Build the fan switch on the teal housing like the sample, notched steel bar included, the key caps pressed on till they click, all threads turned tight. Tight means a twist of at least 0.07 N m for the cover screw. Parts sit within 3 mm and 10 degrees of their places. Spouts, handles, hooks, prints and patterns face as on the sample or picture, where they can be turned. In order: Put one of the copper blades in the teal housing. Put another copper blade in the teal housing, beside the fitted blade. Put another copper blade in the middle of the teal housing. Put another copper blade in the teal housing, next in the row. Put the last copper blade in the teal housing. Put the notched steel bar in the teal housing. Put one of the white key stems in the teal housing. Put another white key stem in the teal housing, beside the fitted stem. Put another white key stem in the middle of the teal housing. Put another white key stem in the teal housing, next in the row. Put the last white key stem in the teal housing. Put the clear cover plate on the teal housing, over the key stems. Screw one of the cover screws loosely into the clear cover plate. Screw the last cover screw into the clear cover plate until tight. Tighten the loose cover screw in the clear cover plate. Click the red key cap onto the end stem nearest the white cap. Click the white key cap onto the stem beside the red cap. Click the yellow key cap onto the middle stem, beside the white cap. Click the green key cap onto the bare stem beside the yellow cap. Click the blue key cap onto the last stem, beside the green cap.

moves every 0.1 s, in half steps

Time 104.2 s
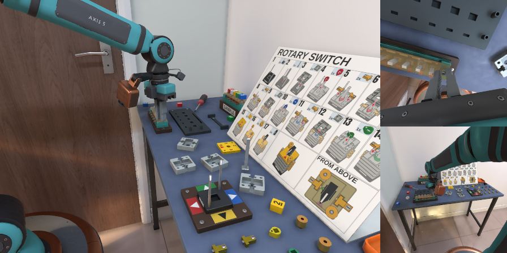C524 R473572437500600500573499431012

hold
hold
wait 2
R499498499500468500500
R499498499500434500500
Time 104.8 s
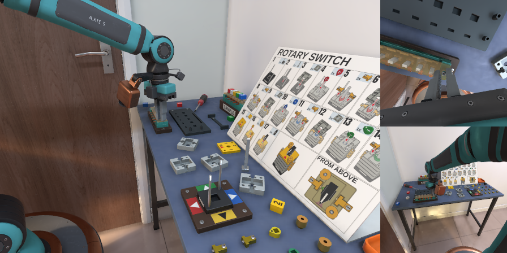C524 R473572437500600500578500437012

R499498499500400500500
R499498499500380500500
R499498499500368500500
R499498499500362500500
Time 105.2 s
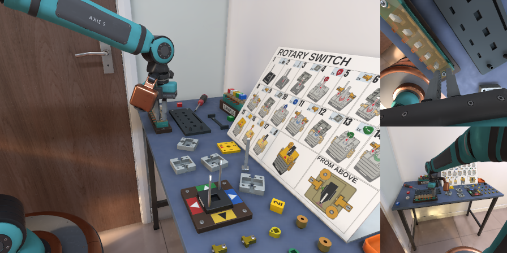C524 R473572437500600500600500499012

R499498499500360500500
R499498499500360500500
R499498499500360500500
R499498499501360499500
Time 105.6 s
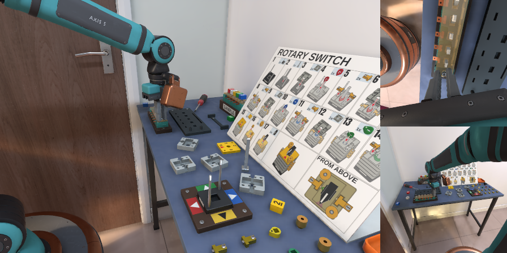C524 R473572437500600500571500571012

R500498500501360499500
R499498499501360499500
R499498499500360500500
R499498499500360500500
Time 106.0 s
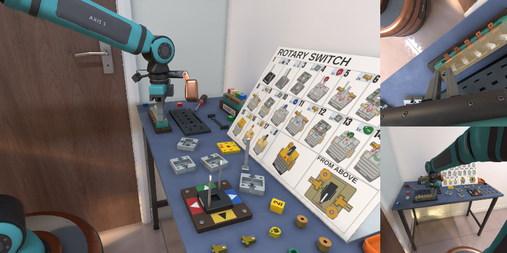C524 R473572437500600500499500600012

R499498499500360500500
R499498499500360500500
R499498499500360500500
R499498499500360500500
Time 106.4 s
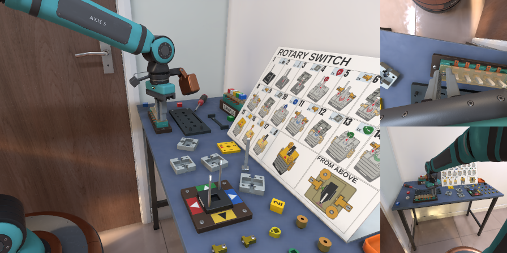C524 R473572437500600499428500569012

R499498499501360501500
R499498499501360501500
R499498499501362501500
R499498499500362500500
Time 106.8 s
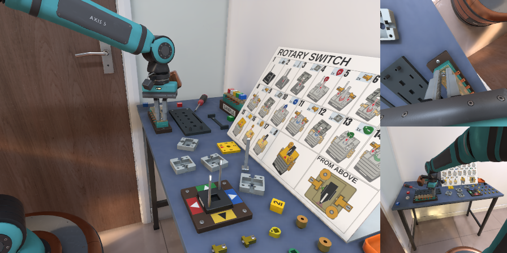C524 R473572437500600500400500498012

R499498499500360500500
R499498499500360500500
R500498497501360501500
R500498497501360501500
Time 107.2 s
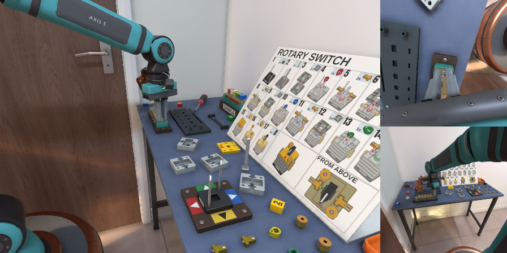C524 R473572437500600500431500427012

R500498500500360500500
R500498500500360500500
R499498499500364500500
R499498499500372500500
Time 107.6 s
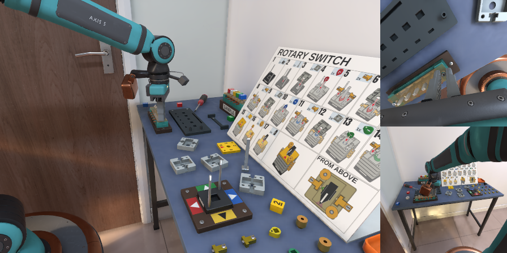C524 R473572437500600500503500400012

R499498499500396500500
R499498499500424500500
R499498499500456500500
hold
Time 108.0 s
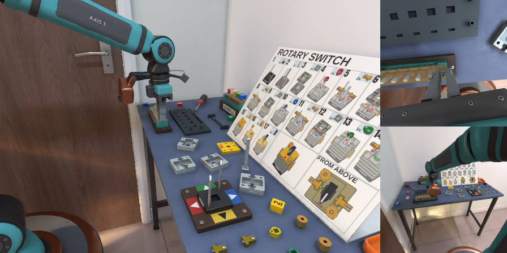C524 R473572437500600500543500410012

hold
R499498499499498499489
hold
hold
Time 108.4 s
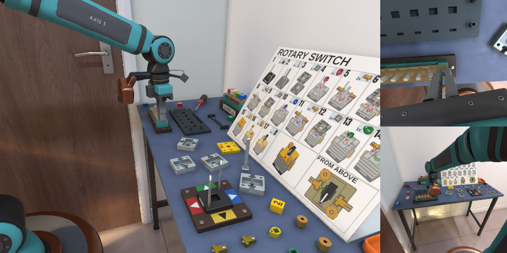C524 R473572437500600500545500411008

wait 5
R499500499
hold
hold
R500500497500532500500
R500500497500566500500
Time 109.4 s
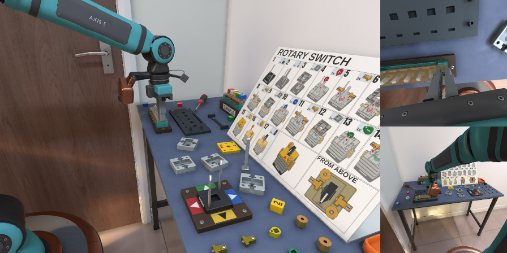C524 R473572437500600500538500407008

R500500497500600500500
R500500497500620500500
R500500497500634500500
R500500497500640500500
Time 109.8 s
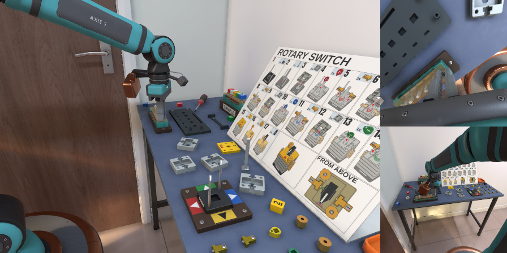C524 R473572437500600500472500404008

R500500497500642500500
R499500499500640500500
R497500497499640499500
R497500497499640499500
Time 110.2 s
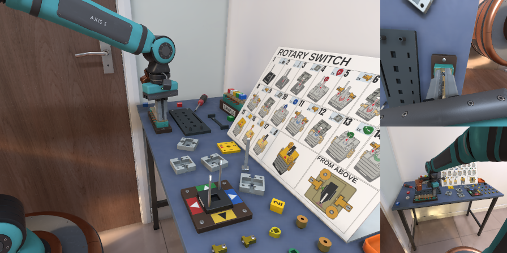C524 R473572437500600500412500452008

R497500497500642500500
R497500497500642500500
R497502497500642500500
R497502497500642500500
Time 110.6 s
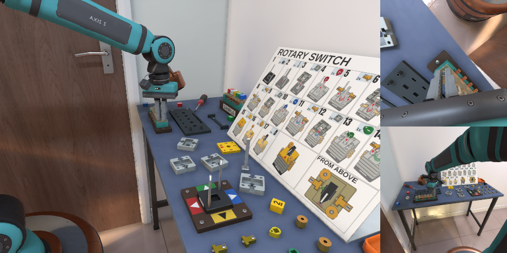C524 R473572437500600500404500529008

R497502497500642500500
R497502497500642500500
R499502499500642500500
R499502499500642500500
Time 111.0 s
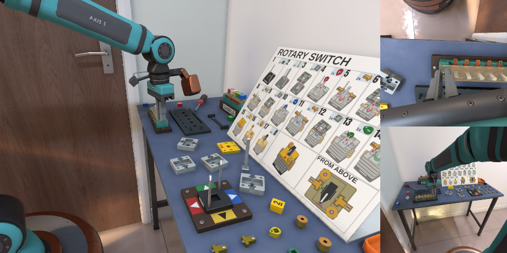C524 R473572437500600500454500589008

R499502499500640500500
R499502499500640500500
R499502499500642500500
R499502499500642500500
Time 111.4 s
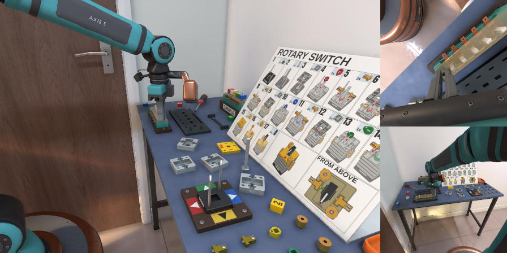C524 R473572437500600500530500595008

R499502499500642500500
R499502499500642500500
R499502499500642500500
R499502499500642500500
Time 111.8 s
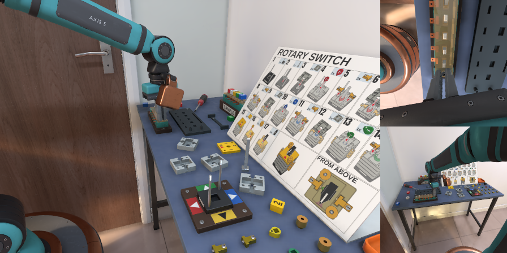C524 R473572437500600500589500545008

R499502499500640500500
R499502499500640500500
R499502499500638500500
R499502499500630500500
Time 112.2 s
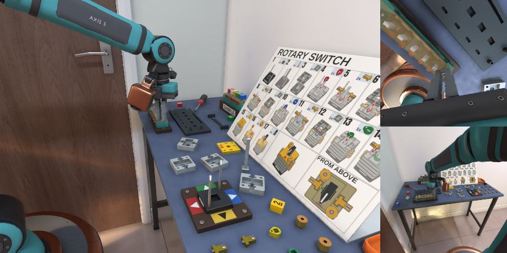C524 R473572437500600500595500469008

R499502499500606500500
R499502499500578500510
R499502499500546500504
hold
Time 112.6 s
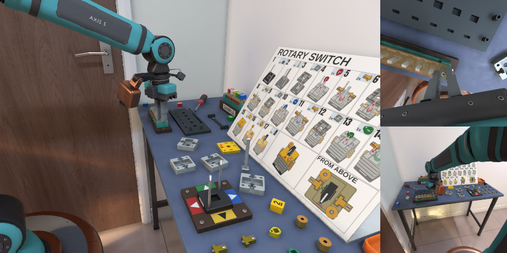C524 R473572437500600500574500433012

hold
hold
hold
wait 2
R500502500500470500500
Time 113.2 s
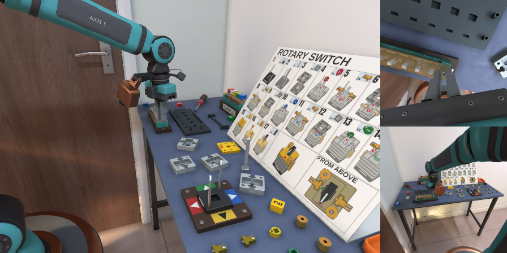C524 R473572437500600500573500432012

R500502500500436500500
R499502499500400500500
R499502499500378500500
R497502500500366500500
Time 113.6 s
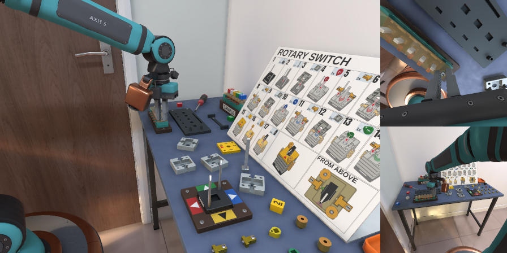C524 R473572437500600500598500479012

R497502500500360500500
R497502500500360500500
R497502500500360500500
R497502500500360500500
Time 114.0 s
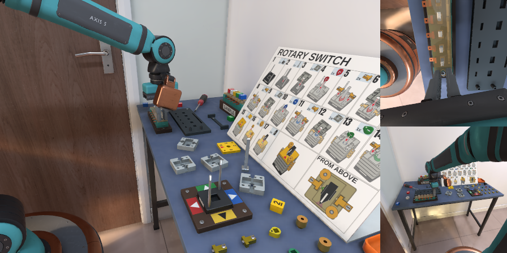C524 R474572437500600500584500555012

R497502500500360500500
R497502500500358500500
R497502500500360500500
R497502500500360500500
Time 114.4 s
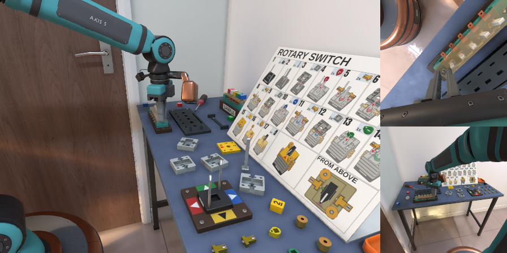C524 R474572437500600500519500598012

R497502500500360500500
R496502498500360500500
R496502498500360500500
R496502498500360500500
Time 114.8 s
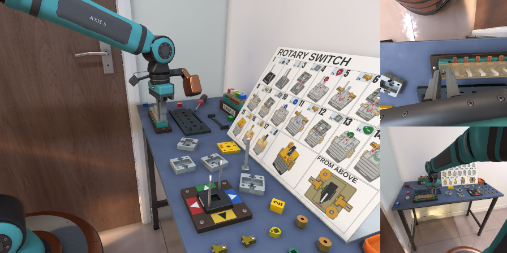C524 R473572437500600500444500583012

R497502497500358500500
R497502497499358501500
R499502496499360501500
R499502496500360500500
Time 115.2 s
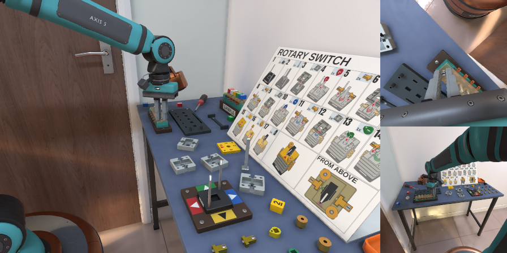C524 R473572437500600500402500518012

R497502497500360500500
R499502499500360500500
R499502499500360500500
R500502497500360500500
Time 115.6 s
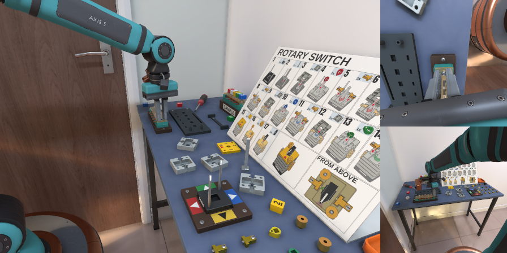C524 R473572437500600500418500442012

R500502497500360500500
R499502499500360500500
R500502500500360500500
R499502499500362500500
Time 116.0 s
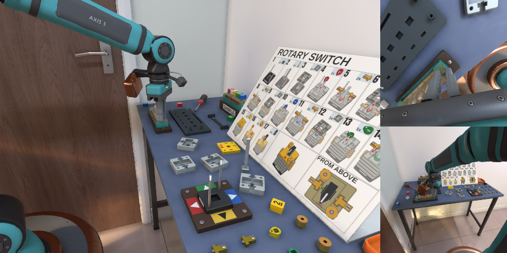C524 R473572437500600500484500401012

R500502500500370500500
R500502500500394500500
R500502500500424500488
R499502499500456500500
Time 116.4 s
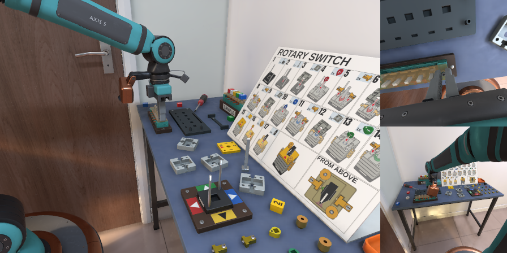C524 R473572437500600500540500408008

R499502499
hold
hold
hold
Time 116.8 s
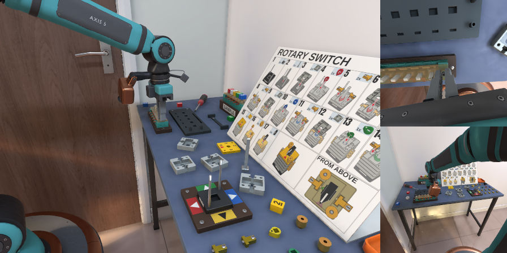C524 R473572437500600500545500411008

R499502499500532500500
R499502499500566500500
R499502499500600500500
R499502499500622500500
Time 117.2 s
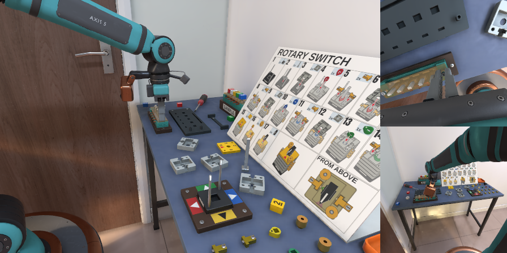C524 R473572437500600500510500401008

R499502499500634500500
R499502499500640500500
R499502499500642500500
R497504497500642500500
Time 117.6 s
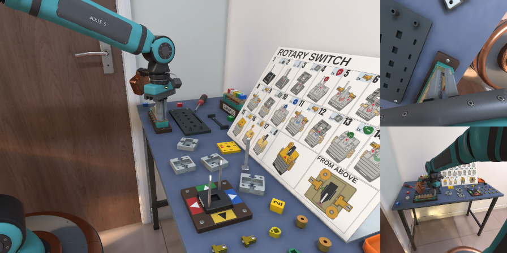C524 R473572437500600500438500421008

R497504497500644500500
R497504497500644500500
R497504497500644500500
R497504497500642500500
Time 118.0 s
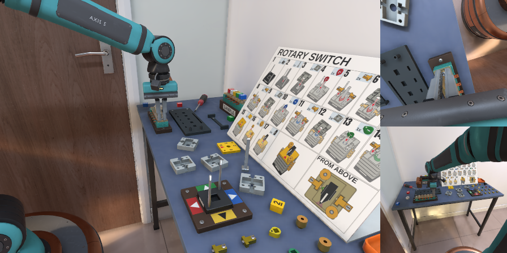C524 R473572437500600500401500489008

R497504497500642500500
R497504497500642500500
R497504497500644500500
R499504499500644500500
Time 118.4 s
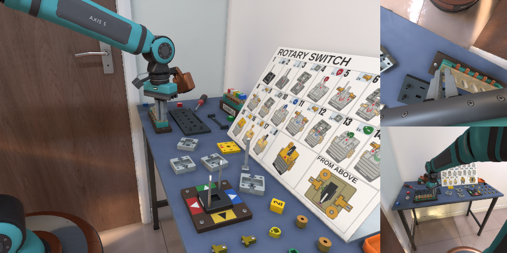C524 R473572437500600500422500563008

R497504500500642500500
R497504500500642500500
R497504500500642500500
R499504499500644500500
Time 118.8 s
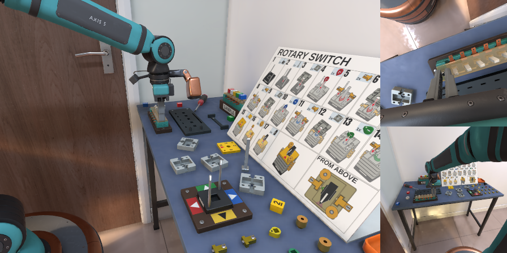C524 R473572437500600500490500600008

R499504499500644500500
R499504499500644500500
R499504499500642500500
R499504499500642500500
